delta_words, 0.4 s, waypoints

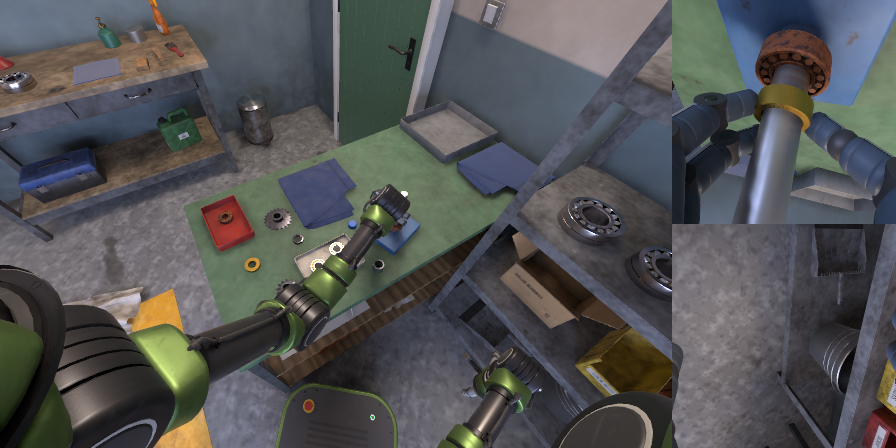R 431 920 118, 32 91 28, 69 -42 59, 126, tips 0 -75 146, 12 74 147, -12 74 147. L 203 721 560, 50 82 27, -64 14 76, 24, tips 0 21 144, 12 -23 146, -12 -16 145. Base. Camera 1642, 0 81 59, 100 0 0

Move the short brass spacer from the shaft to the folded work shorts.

R near 1 tipaway 0i500500500m500500500 L up 79 near 1 tipaway 0 close 15t500485495i500516495m500506497 B500500500
